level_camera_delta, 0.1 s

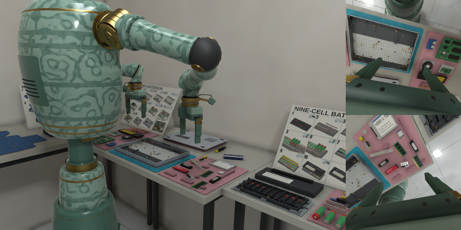R 69 329 1078, 1 100 0, 42 0 -91, 110. L -181 317 1410, 0 100 0, -71 0 70, 110. Base. Camera 506, 0 22 97, 100 -1 0

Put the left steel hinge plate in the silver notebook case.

R500519500500500500500 L500519500500500500500
